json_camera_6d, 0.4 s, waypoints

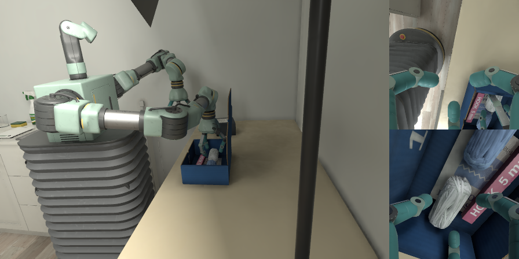R 72 90 1075, 9 94 32, -98 3 19, 70, tips 0 -43 146, 37 21 145, -37 22 146. L -68 -58 1201, 8 94 32, 86 -23 45, 46, tips 0 31 132, 27 -16 132, -27 -16 132. Base. Camera 1273, -9 -94 -32
{"right": {"position": [0.072, 0.090, 1.075], "rotation": [-0.170, 0.332, -0.928, -0.981, 0.028, 0.190], "gripper": 0.070, "thumb": [0.000, -0.043, 0.146], "index": [0.037, 0.021, 0.145], "middle": [-0.037, 0.022, 0.146]}, "left": {"position": [-0.068, -0.058, 1.201], "rotation": [-0.496, -0.238, 0.835, 0.864, -0.228, 0.449], "gripper": 0.046, "thumb": [0.000, 0.031, 0.132], "index": [0.027, -0.016, 0.132], "middle": [-0.027, -0.016, 0.132]}, "base": [0.000, 0.000, 0.000]}

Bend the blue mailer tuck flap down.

{"right": {"position": [0.069, 0.058, 1.064], "rotation": [-0.170, 0.331, -0.928, -0.982, 0.027, 0.189], "gripper": 0.070, "thumb": [0.000, -0.043, 0.146], "index": [0.037, 0.021, 0.145], "middle": [-0.038, 0.022, 0.146]}, "left": {"position": [-0.068, -0.058, 1.200], "rotation": [-0.496, -0.238, 0.835, 0.864, -0.228, 0.449], "gripper": 0.047, "thumb": [0.000, 0.031, 0.132], "index": [0.026, -0.016, 0.132], "middle": [-0.026, -0.016, 0.132]}, "base": [0.000, 0.000, 0.001]}
